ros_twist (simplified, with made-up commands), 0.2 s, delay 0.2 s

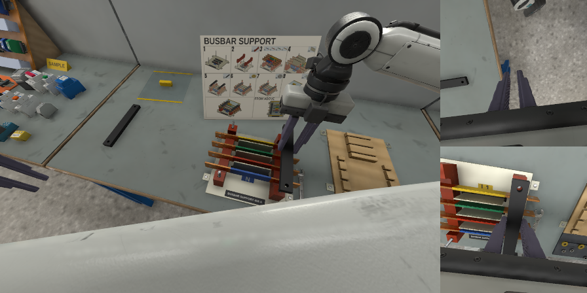R 339 -234 104, -16 7 -99, -38 -92 0, 30. L 310 390 141, 0 0 -100, -92 39 0, 16. Base. Camera 138 -10 474, 52 -7 -85, -14 -99 0

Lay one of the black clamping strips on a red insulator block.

right_twist: {linear: {x: 0.000, y: 0.000, z: -0.017}, angular: {x: 0.00, y: 0.00, z: 0.00}}
right_gripper: {position: 0.020}
left_twist: {linear: {x: 0.000, y: 0.000, z: 0.000}, angular: {x: 0.00, y: 0.00, z: 0.00}}
left_gripper: {position: 0.016}
cmd_vel: {linear: {x: 0.000, y: 0.000}, angular: {z: 0.00}}
